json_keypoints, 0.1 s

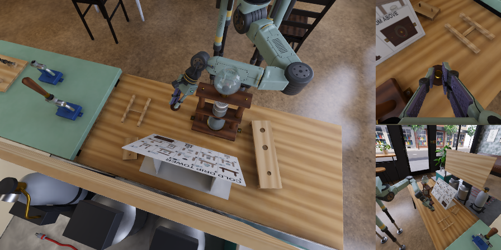R 634 -232 75, 46 -37 -81, -63 -78 0, 16. Base. Camera 1025 -12 843, -36 -15 -92, -31 95 -3
{"arm": {"points": [578.7, -187.5, 172.0, 645.2, -217.4, 75.0, 622.3, -245.7, 74.9]}, "base": [0.0, 0.0, 0.000]}

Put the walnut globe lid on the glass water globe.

{"arm": {"points": [574.8, -185.4, 217.3, 640.0, -216.0, 120.3, 622.8, -239.0, 120.2]}, "base": [0.0, -0.2, 0.000]}
